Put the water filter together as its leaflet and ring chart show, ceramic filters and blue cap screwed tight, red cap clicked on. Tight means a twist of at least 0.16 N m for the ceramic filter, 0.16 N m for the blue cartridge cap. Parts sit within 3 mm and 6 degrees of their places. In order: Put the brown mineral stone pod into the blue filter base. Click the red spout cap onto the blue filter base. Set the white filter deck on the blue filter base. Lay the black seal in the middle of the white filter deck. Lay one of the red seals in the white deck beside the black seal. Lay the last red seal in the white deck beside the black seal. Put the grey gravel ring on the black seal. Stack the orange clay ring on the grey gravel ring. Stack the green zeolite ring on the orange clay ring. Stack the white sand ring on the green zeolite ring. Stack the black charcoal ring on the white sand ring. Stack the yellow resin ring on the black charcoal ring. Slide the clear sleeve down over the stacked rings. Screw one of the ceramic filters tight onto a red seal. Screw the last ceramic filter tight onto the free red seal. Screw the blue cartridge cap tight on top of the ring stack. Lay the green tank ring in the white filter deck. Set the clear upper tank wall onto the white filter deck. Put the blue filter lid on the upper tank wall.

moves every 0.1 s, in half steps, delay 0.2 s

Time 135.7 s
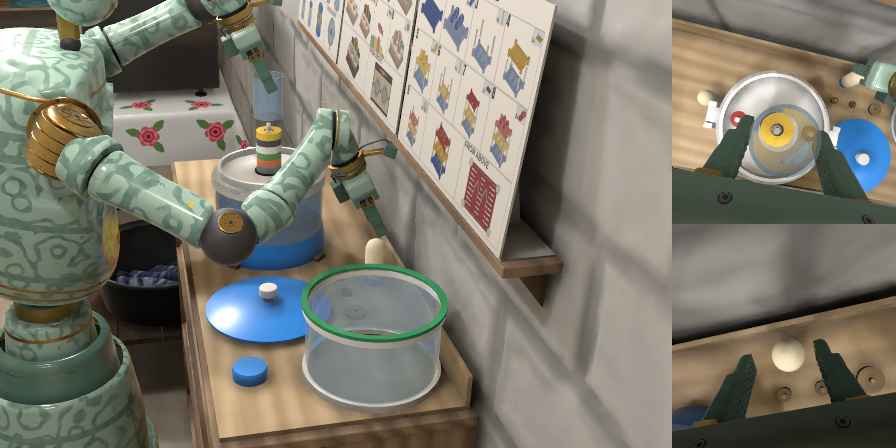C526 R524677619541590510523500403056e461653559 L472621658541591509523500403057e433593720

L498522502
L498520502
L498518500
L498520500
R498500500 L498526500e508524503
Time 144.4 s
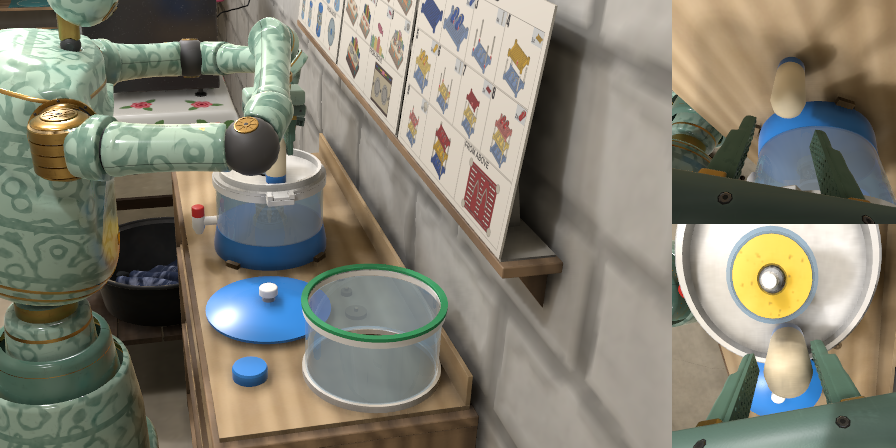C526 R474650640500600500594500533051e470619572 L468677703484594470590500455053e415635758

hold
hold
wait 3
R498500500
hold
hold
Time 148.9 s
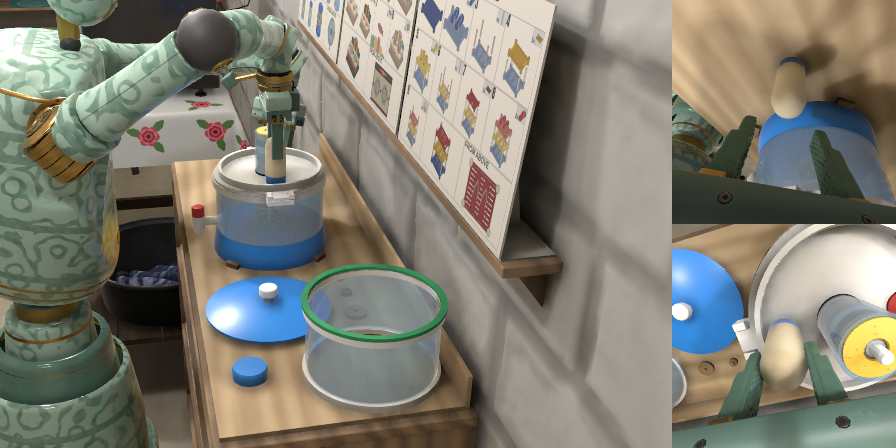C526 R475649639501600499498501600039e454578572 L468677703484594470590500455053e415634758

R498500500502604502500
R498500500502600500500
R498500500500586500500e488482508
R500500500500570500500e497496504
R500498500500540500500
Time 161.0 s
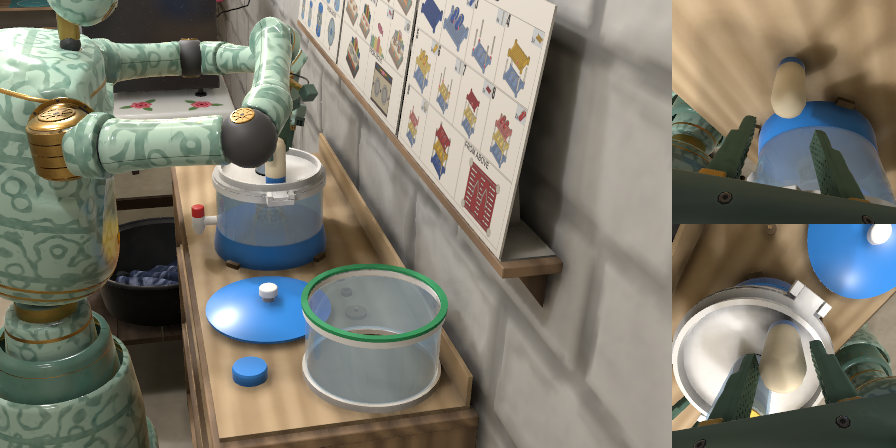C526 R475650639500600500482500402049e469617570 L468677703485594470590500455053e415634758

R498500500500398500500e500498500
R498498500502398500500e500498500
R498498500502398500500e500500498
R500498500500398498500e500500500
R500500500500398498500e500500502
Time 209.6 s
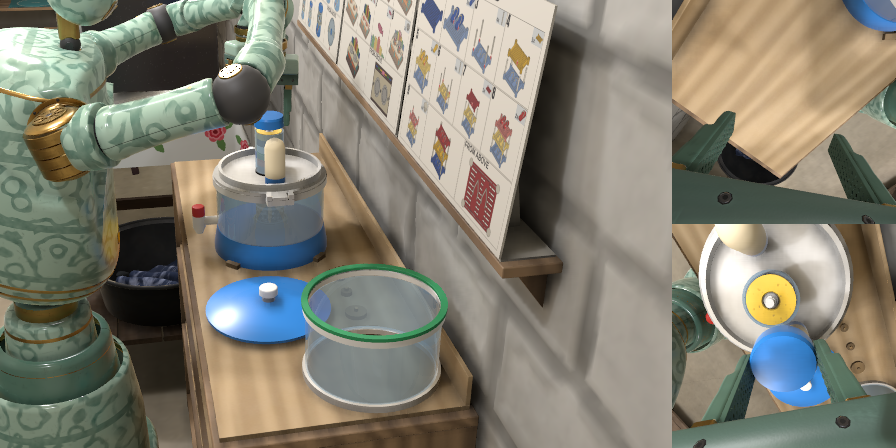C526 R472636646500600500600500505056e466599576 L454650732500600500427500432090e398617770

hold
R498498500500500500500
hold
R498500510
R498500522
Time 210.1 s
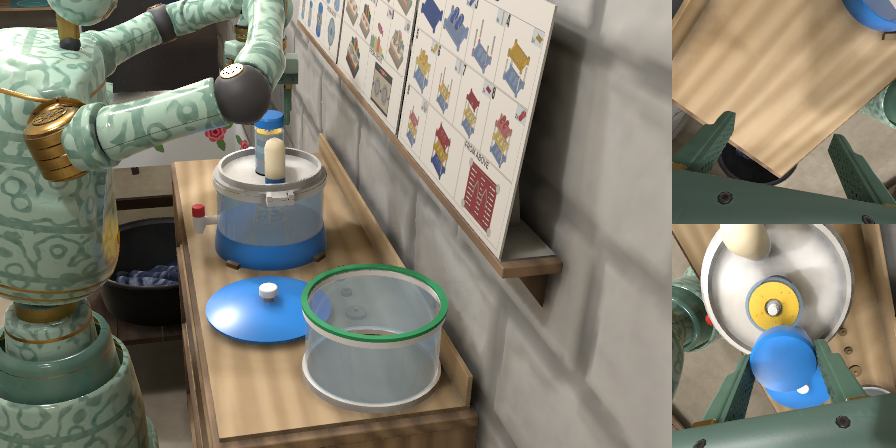C526 R472636647500600500600500506056e466600577 L454650732500600500427500432090e398617770

R496500534
R495500540
R496504532
R496506522
R498508510
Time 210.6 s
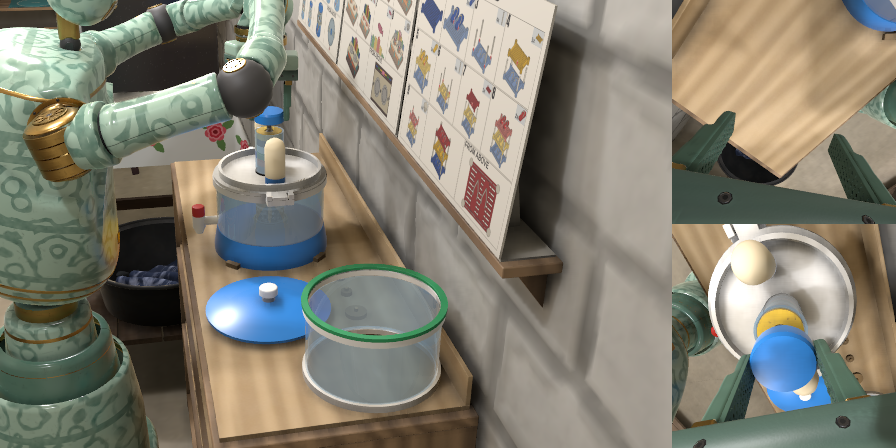C526 R471637656500600500600500506056e466599585 L454650732500600500427500432090e398617770

R499510504
R498512500
R498512500
R500508500
R500508498
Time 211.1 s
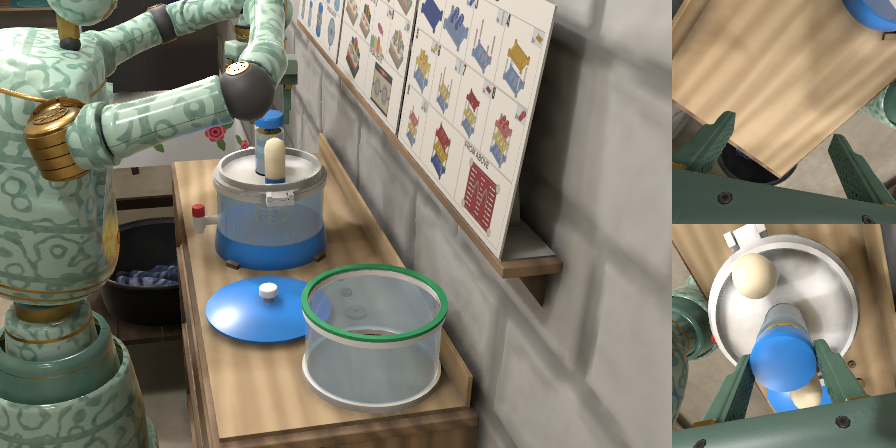C526 R471640657500600500600500506056e467602586 L454650732500600500427500432090e398617770

R498506498
R498506498
hold
hold
R500502500500530500500
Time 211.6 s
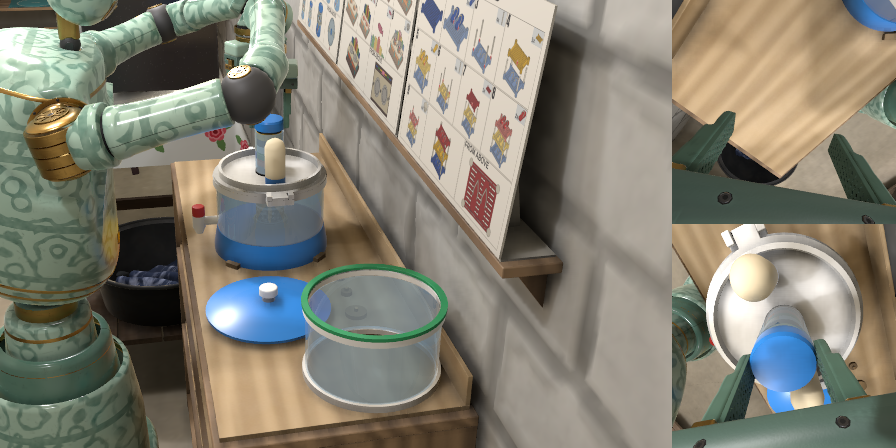C526 R471642657500600500600500506056e467603586 L454650732500600500427500432090e397617770

R500502500500560500500
R500502500500586500500
R500502500498600500500e483454493
R500502500498608500500
R500502500500608502500 L500500500
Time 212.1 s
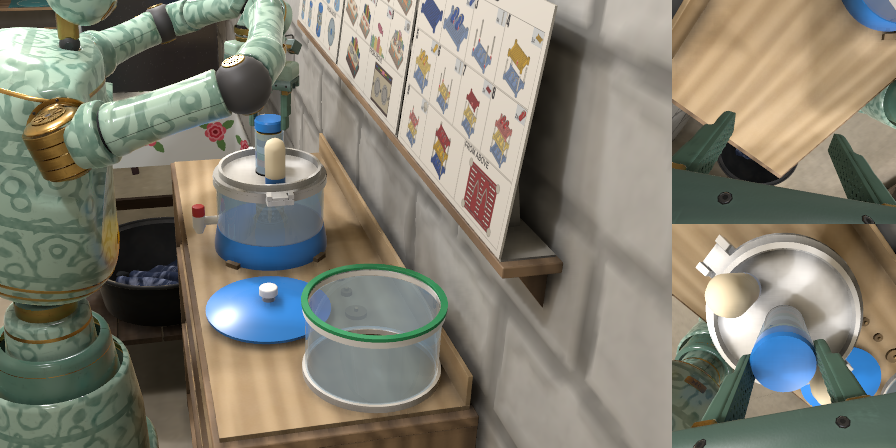C526 R471642657500600500586500449056e465595585 L454650732500600500427500432090e398617770

R500502500500610502500
R500502500498608502500e473450503
R500502500500610502500
R500502500500608502500
R500502498500610502500
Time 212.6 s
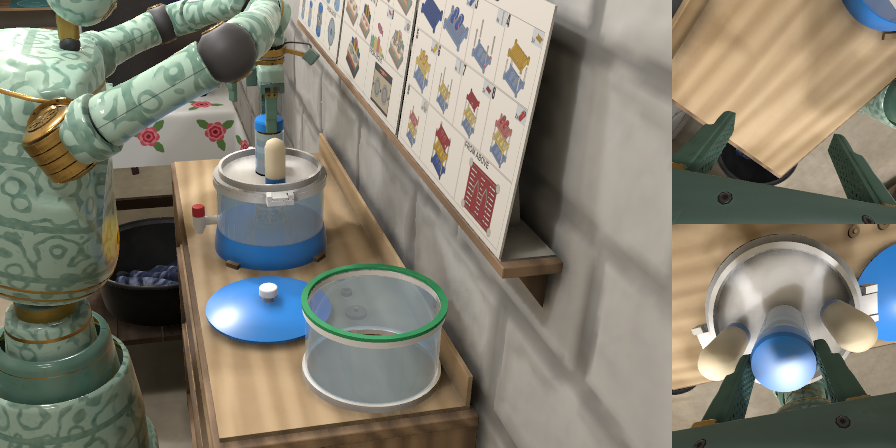C526 R471642657501600500501500400056e459583585 L454650732500600500427500432090e398617770

R500502498500608502500
R500502498500608502500e488484508
R500502498500608502500e502502502
R500502498500610502500e504504503
R500502498500608502500e504504501
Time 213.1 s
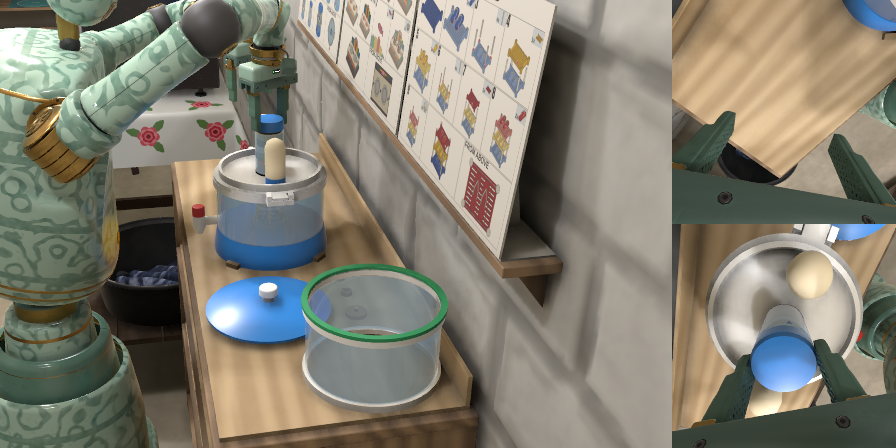C526 R471642657501600500410501456056e454576587 L454650732500600500427500432090e398617770

R498502498500608502500e504504501
R498502498500608502500e504506501
R498502498499608504500e502504500
R498502500499610504500e500500502
R498502500501608504500e500498502
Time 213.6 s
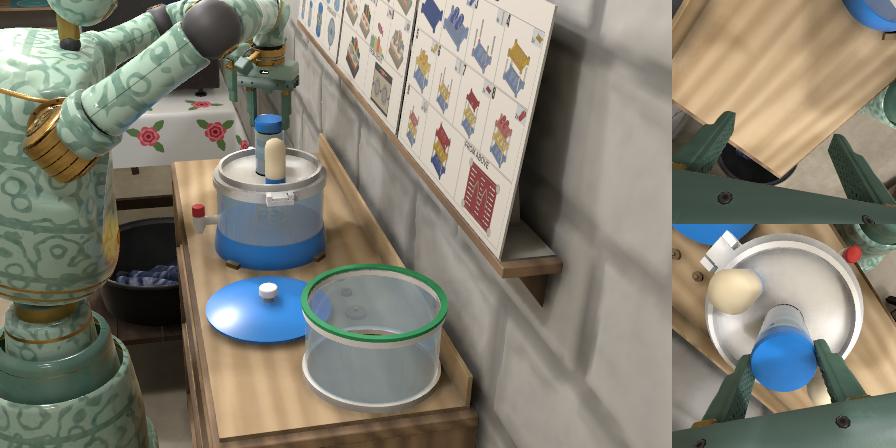C526 R471642657501600500416501554056e454576587 L454650732500600500427500432090e398618770

R498502500502608502500e502502498
R498502500502608502500e505506497
R498502500502608502500e505506497
R498502500502610502500e505506495
R498502500502608502500e503504494
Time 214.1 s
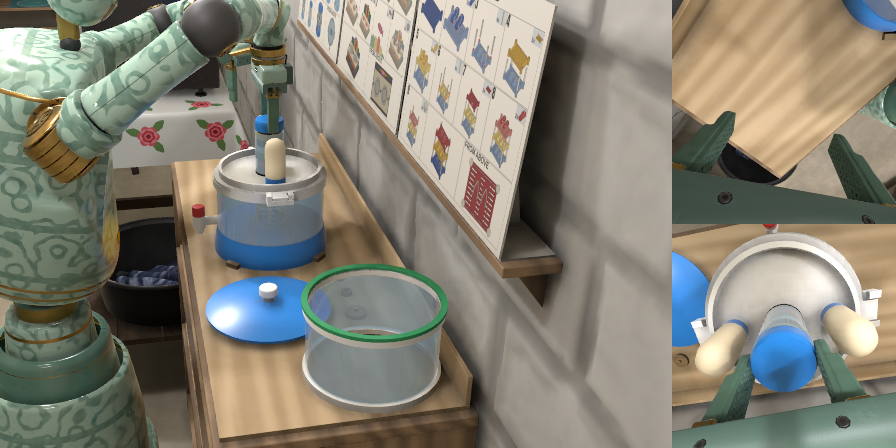C526 R471642656501600499492501600056e454576587 L454650732500600500427500432090e398617770

R498502502502608502500e494494499
R498502502502606502500
R498502502502592500500
R498502502502572500500
R498502502502542500500
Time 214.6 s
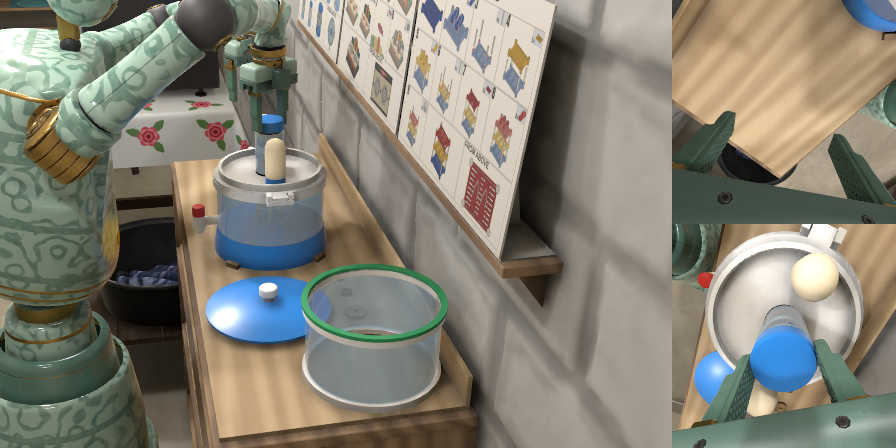C526 R471642656500600499578500563056e450572589 L454650732500600500427500432090e398617770

hold
hold
R498502502502498500514
R498502502502498500511
hold
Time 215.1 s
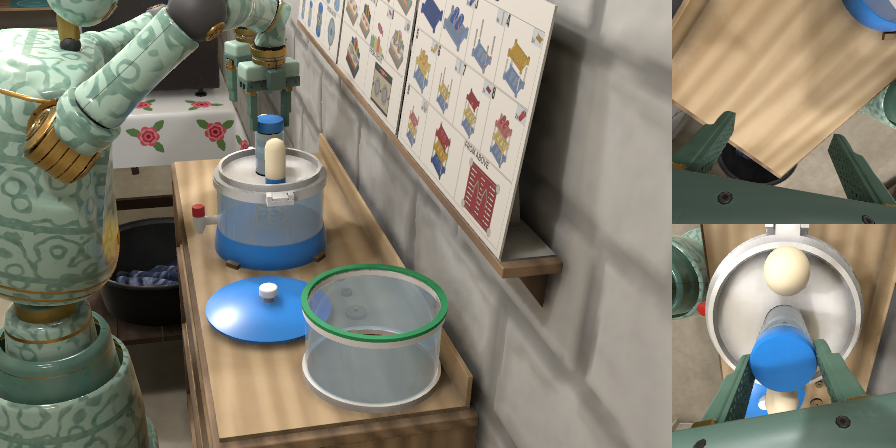C526 R471642656500600500588500547058e448570590 L454650732500600500427500432090e398618770

hold
R498498500500496498500
R500498500500472498500
R500498500500444500500
R498500500500420500500
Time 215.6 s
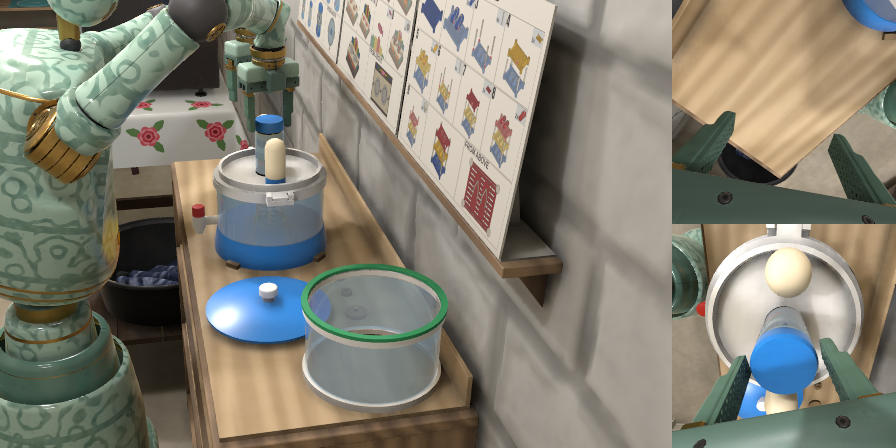C526 R471642657501600500584500555067e449571589 L454650732500600500427500432090e398617770

R498500498500406500500
R498500500500400500500
R500498500500398500500
R500500500500398500500
R498500498502398500500
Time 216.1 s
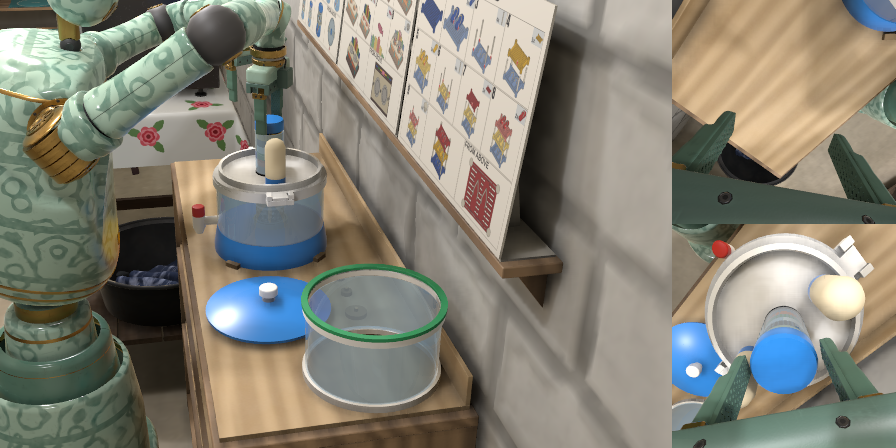C526 R471642657500600500513500599067e457581586 L454650732500600500427500432090e398617770

R498500498502398500500
R498500500500398500500
R500500500500398498500
R500500500500398498500
R498500500500400500500
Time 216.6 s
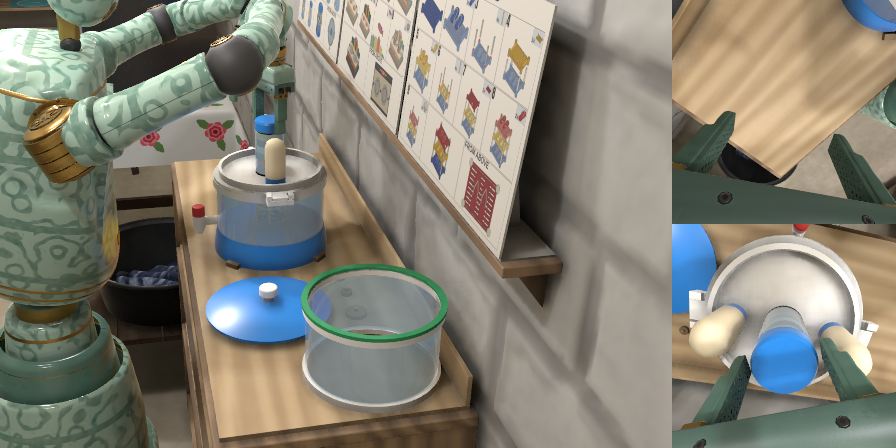C526 R471642657500600500426500567067e464592585 L454650732500600500427500432090e398617770

R498500500500398500500
R498500500500396500500
R498500498500398498500
R498498500500400498500e512548514
R500498500500400500500
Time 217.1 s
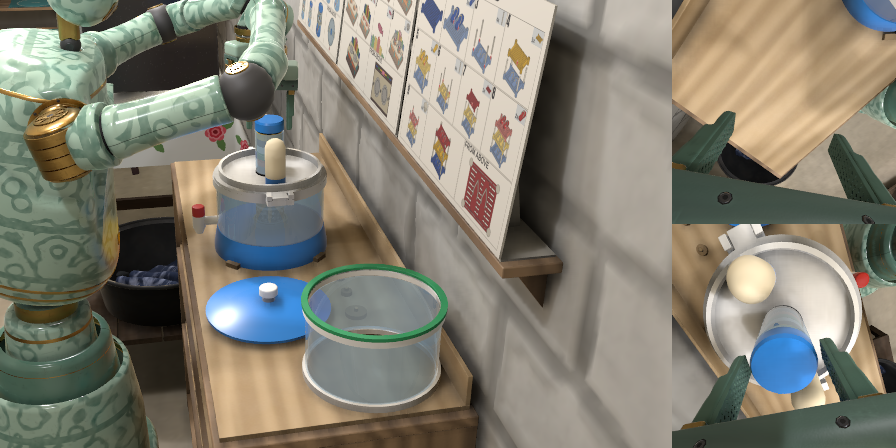C526 R471642656500600500405500468067e467603586 L454650732500600500427500432090e398617770

R500500500500398500500e504522509
R498502500500398498500e500502498
R498500500500398498500e499494496
R498498500500398500500e500500502
R498498500500398500500e500504498
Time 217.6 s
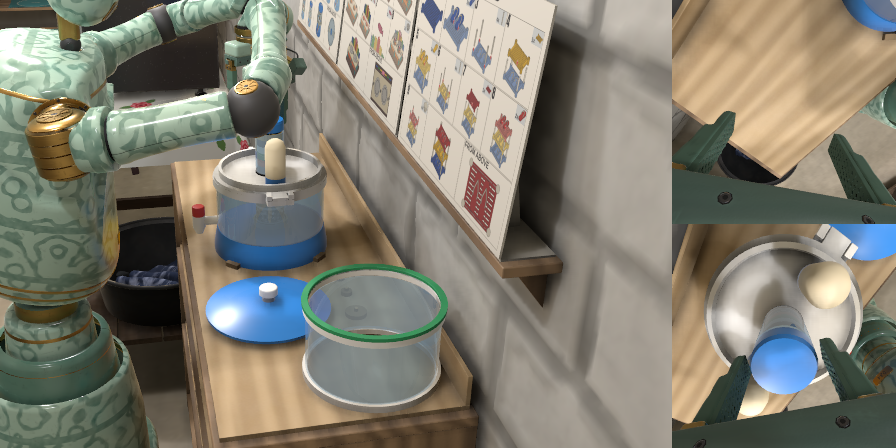C526 R471642657500600500463500407067e469609588 L454650732500600500427500432090e398617770

R500500500502398500500e500502498
R500500498502398500500e501502496
R498498498500398498500e500502498
R498498500500396498500e500502500
R498500502500398500500e500502500
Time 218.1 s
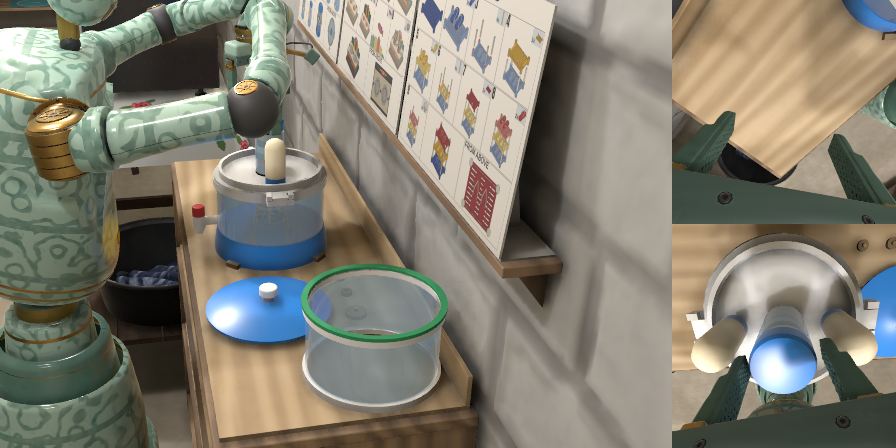C526 R471642656500600500555500417067e469609588 L454650732500600500427500432090e398617770

R500500500502398500500e500500498
R500498500502398500500e500500498
R498498500500398500500e500500500
R498500500500400498500e500500500
R500500500502412500500
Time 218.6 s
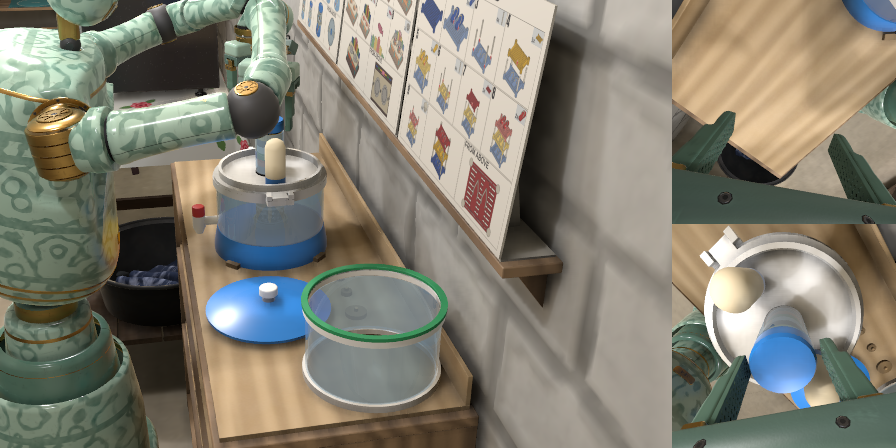C526 R471642657500600500600500498067e469609588 L454650732500600500427500432090e398617770

R498498498500432500500
R498498500500462500500
R498500500500488500500
hold
R500498498500500500487
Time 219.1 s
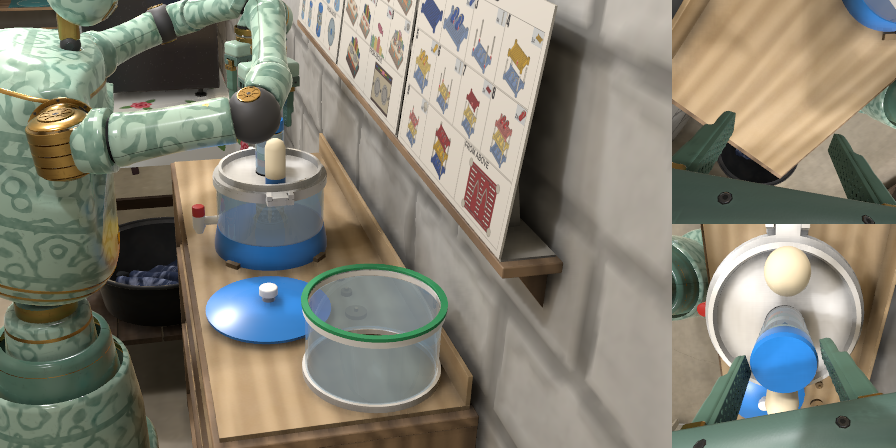C526 R471642657500600500588500547067e469612589 L454650732500600500427500432090e398617770

hold
hold
hold
R498498500500506500500
R498498500500528500500
R498498500500554500500
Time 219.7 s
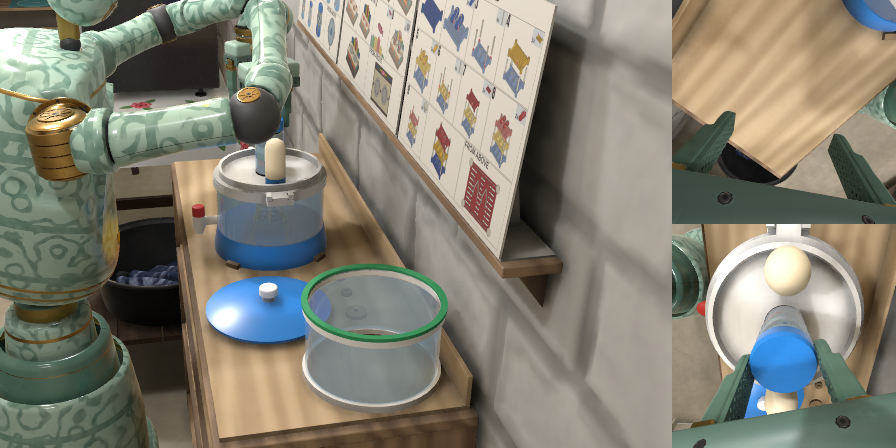C526 R471642656500600500588500547057e469612589 L454650732500600500427500432090e398617770

R498498500500578500500
R498498500500594500500
R500498500498602500500
R500498500498604500500
R500498500500604500500
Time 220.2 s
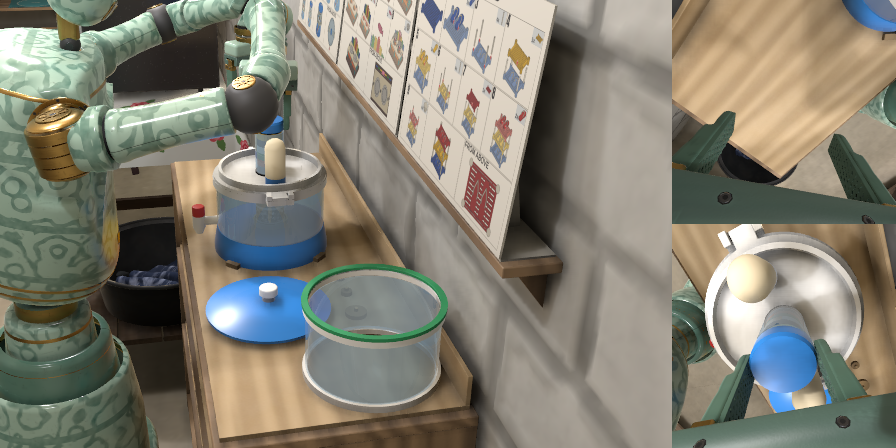C526 R471642657500600500599500484057e467603586 L454650732500600500427500432090e398617770

R500498500500602500500
R500498500500602502500
R500498500500602502500
R500498500498602500500
R500498500500604500500
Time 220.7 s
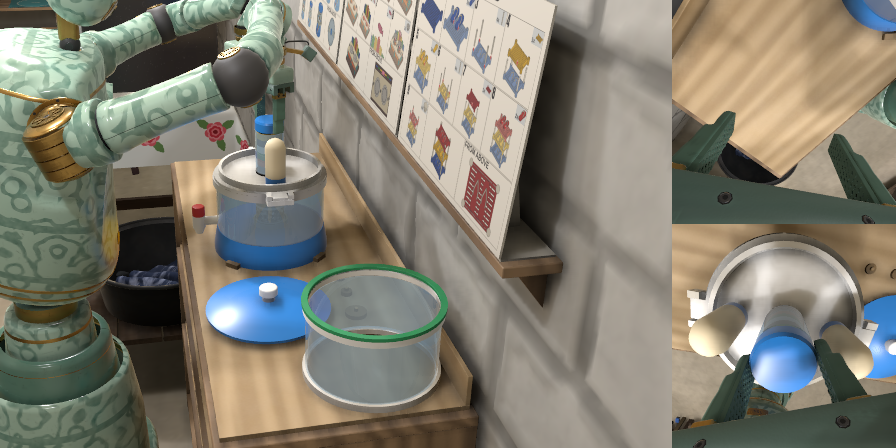C526 R471642657500600500543500410057e463592585 L454650732500600500427500432090e398617770

R500498500500602500500e475454504
R498498500498602502500
R498498500498600502500
R498498500498600500500
R498498498498602500500e478470508
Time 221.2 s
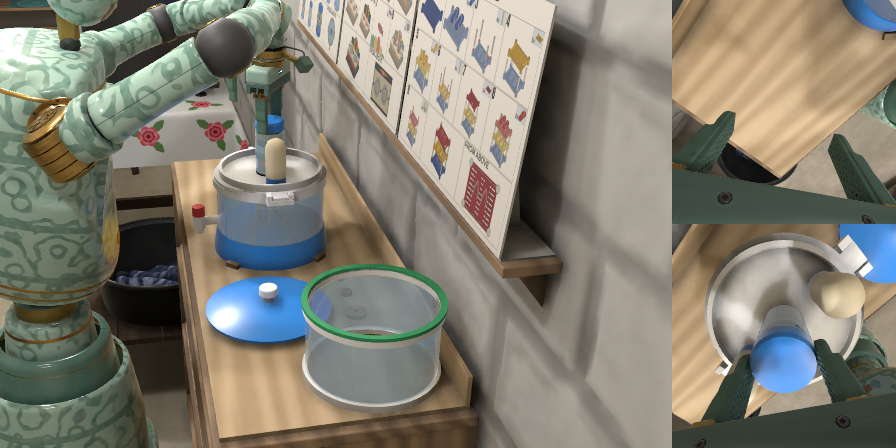C526 R471642657500600500450500414057e457581586 L454650732500600500427500432090e398617770

R498498498498602502500e491488504
R498498498500602502500e499498504
R498498498500602502500e500500500
R498498498498604502500e500500502
R498498500498602502500e502502502
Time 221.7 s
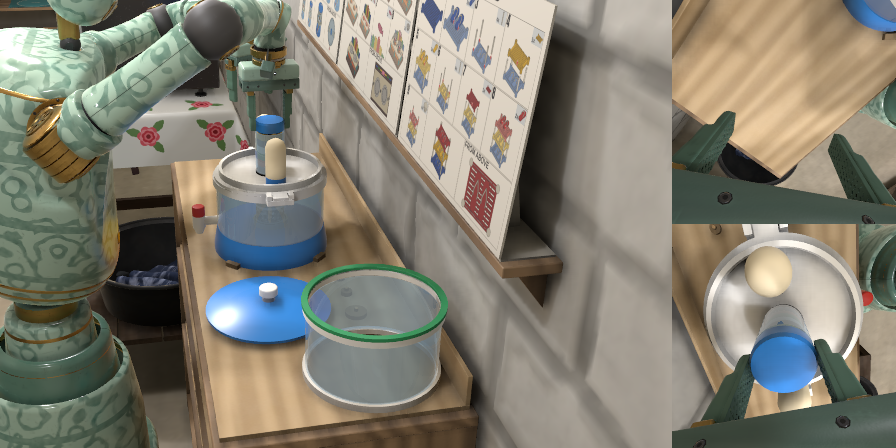C526 R471642657500600501400500492057e454577587 L454650732500600500427500432090e398617770

R498498500500602502500e502502502
R498498500500604502500e498498500
R496498499500602502500e498498500
R496498499500602502500e500500500
R498498500500602502500e503504496
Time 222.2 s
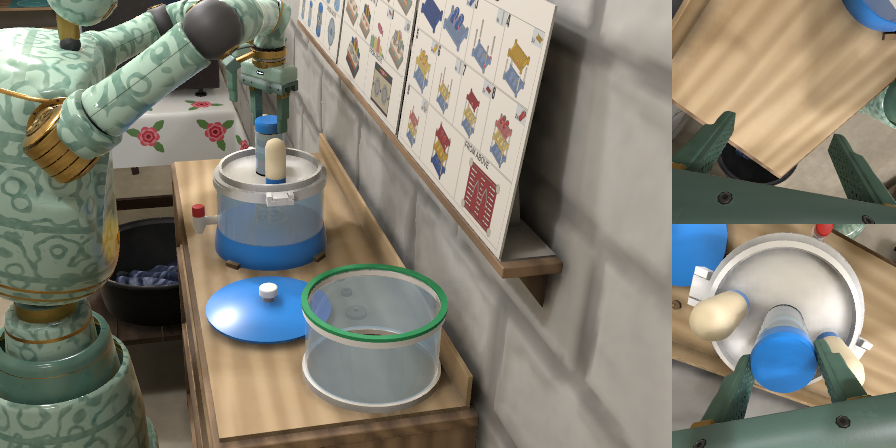C526 R471642657500600500437501577057e454576587 L454650732500600500427500432090e398617770

R498498500502602502500e500500498
R498498500502602500500e498498498
R498500500500602500500e500500498
R498500500500604500500
R498500500500602500500
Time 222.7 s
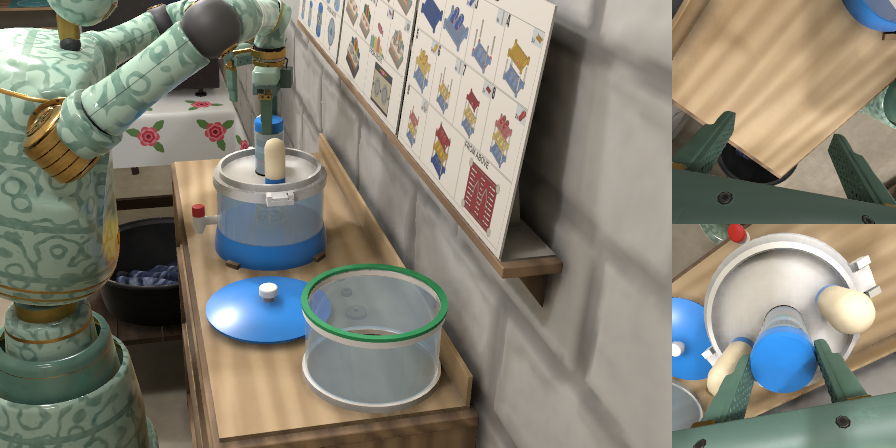C526 R471642656500600500536500593057e454576587 L454650732500600500427500432090e398617770

R498500502500586500500
R500500502500568500500
R500498500500538500500
R500498500500512500500
hold
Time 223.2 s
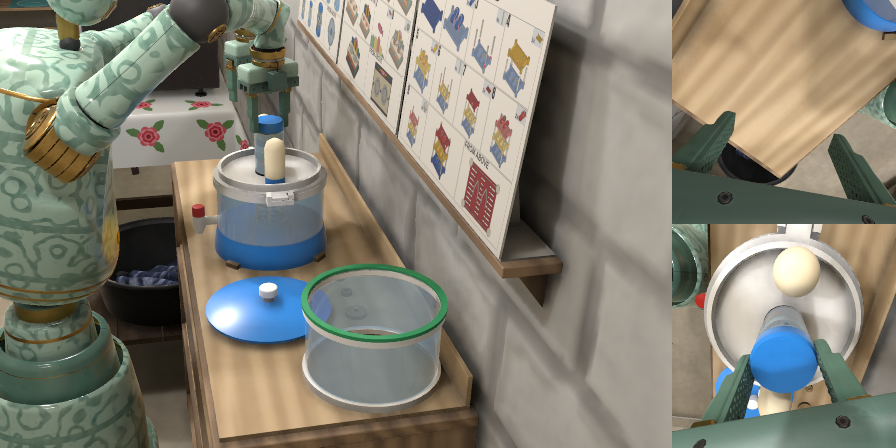C526 R471643656500600500588500548057e448570590 L454650732500600500427500432090e398617770

R500498500500500500500
R500498500500500500510
hold
hold
R498500500
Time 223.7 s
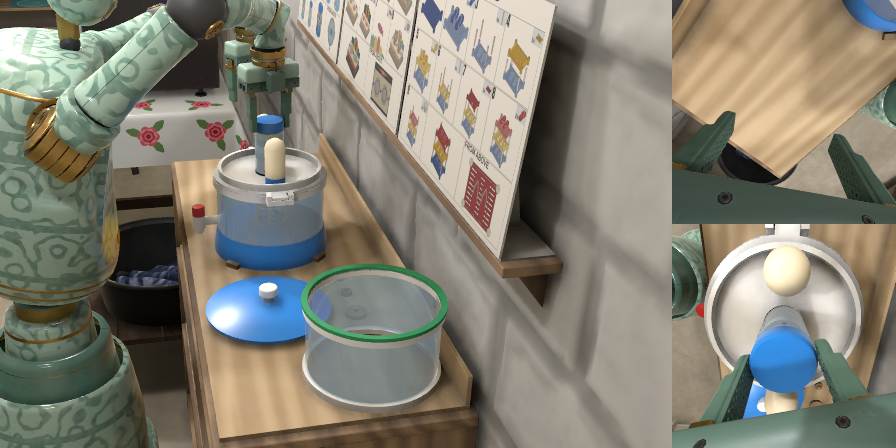C526 R471642657500600500588500547067e448570590 L454650732500600500427500432090e398617770

R498500500500496500500
R498500500500472500500
R498498498500446500500
R498500498500422500500
R500500500500404500500
R500500500500398500500
